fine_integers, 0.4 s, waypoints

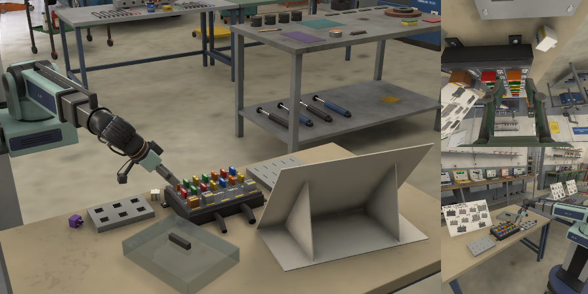R 305 -571 92, 62 -1 -78, 2 100 0, 40. Base. Camera -210 -1816 812, 44 79 -42, 87 -49 -2
30532,-57082,9205,210,24693,-44,3985,0,0,0

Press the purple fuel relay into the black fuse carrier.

30070,-57123,10789,276,29977,-33,3985,9,-1,4
